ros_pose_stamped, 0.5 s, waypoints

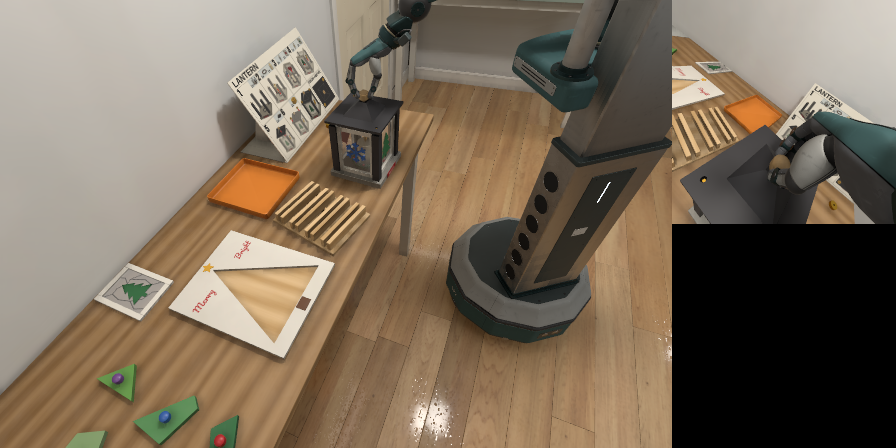R 132 623 1055, -21 12 -97, 45 89 1, 18, tips 15 30 124, 20 62 125, 3 64 125. Base. Camera -773 846 1567, 67 -7 -74, -21 -97 -9
pose: {position: {x: 0.1321, y: 0.6230, z: 1.0555}, orientation: {x: -0.228, y: -0.966, z: -0.034, w: 0.117}}
gripper: {position: 0.0184}
thumb: {thumb_x: 0.0145, thumb_y: 0.0297, thumb_z: 0.1242}
index: {index_x: 0.0204, index_y: 0.0623, index_z: 0.1249}
middle: {middle_x: 0.0029, middle_y: 0.0638, middle_z: 0.1251}
base: {forward: 0.0000, left: 0.0000, turn_left: 0.000}

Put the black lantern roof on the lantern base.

pose: {position: {x: 0.1321, y: 0.6231, z: 1.0469}, orientation: {x: -0.228, y: -0.966, z: -0.034, w: 0.117}}
gripper: {position: 0.0036}
thumb: {thumb_x: 0.0181, thumb_y: 0.0597, thumb_z: 0.1121}
index: {index_x: 0.0198, index_y: 0.0436, index_z: 0.1173}
middle: {middle_x: 0.0043, middle_y: 0.0514, middle_z: 0.1200}
